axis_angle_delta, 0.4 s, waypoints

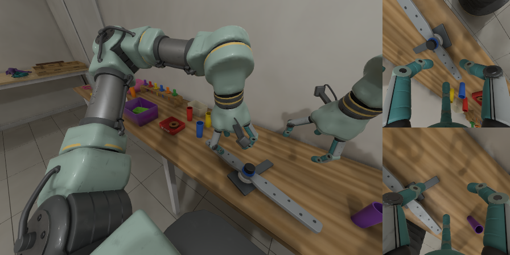R 541 -23 1045, 34 16 -93, 19 -98 -10, 92, tips 0 -54 147, 47 27 147, -47 27 147. L 386 150 1043, 25 -9 -96, -93 26 -27, 59, tips 0 38 146, 32 -19 146, -33 -19 146. Base. Camera 92 57 1314, 61 51 -60, 64 -77 0

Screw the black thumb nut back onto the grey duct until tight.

done
